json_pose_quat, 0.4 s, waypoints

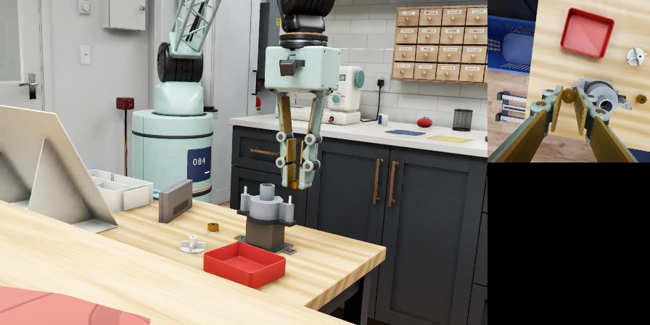R 824 -504 986, 3 -2 -100, -100 -4 -3, 23. Camera 1315 -1350 1196, -58 79 -19, 80 60 4
{"arm": {"position": [0.824, -0.504, 0.986], "rotation": [0.001, -0.719, 0.694, -0.019], "gripper": 0.023}}

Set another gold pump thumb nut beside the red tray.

{"arm": {"position": [0.873, -0.531, 0.905], "rotation": [0.001, -0.716, 0.699, -0.003], "gripper": 0.000}}
